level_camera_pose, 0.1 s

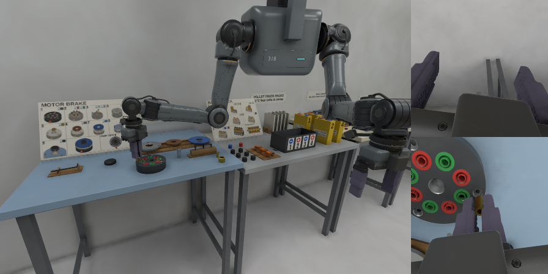R -292 323 757, -1 100 0, -52 -1 -86, 11. L 453 294 454, 0 100 0, -99 0 -17, 94. Base. Camera 1238, 0 31 95, 100 0 0
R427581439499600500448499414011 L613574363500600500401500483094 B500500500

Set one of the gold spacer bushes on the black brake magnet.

R428582439500600500448500414007
